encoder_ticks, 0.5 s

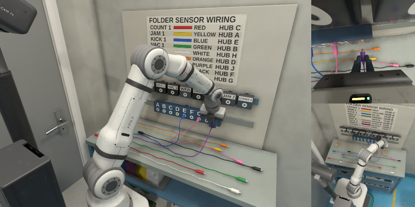R joints 19 25 101 14 37 -33, 634 -161 136, 34 4 -94, 8 -100 -1, 13. Torso joints 464. Base. Camera -228 -434 671, 73 53 -43, 58 -82 -3
2262,2331,3195,2208,2466,1668,13,464,0,0,2048

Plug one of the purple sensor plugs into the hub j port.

2261,2337,3196,2217,2455,1653,0,464,0,0,2048
